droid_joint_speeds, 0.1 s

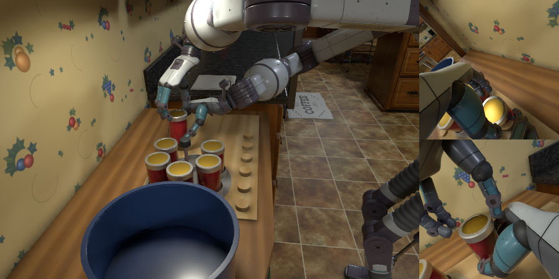R joints 80 8 -83 88 3 -61 138, 777 302 66, 34 72 -60, 90 -43 -1, 58, tips 22 18 153, 29 97 155, 5 96 155. L joints 122 41 -114 93 70 -97 131, 780 310 154, 0 0 -100, -18 -98 1, 78, tips 21 -9 153, 34 -107 155, 9 -107 155. Torso joints 495. Base. Camera 312 1083 551, 36 -79 -50, -92 -40 -4

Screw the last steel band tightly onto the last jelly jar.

[0.00, 0.00, 0.00, -0.01, 0.00, 0.01, 0.00, 0.64, 0.000, 0.000, 0.000, 0.000, 0.000, 0.000, 0.000, 0.000, 0.000, -0.01, -0.01, 0.01, -0.01, 0.02, -0.01, 0.06, 0.34, 0.000, 0.000, 0.000, 0.000, 0.000, 0.000, 0.000, 0.000, 0.000, 0.001, 0.000, 0.000, 0.00]
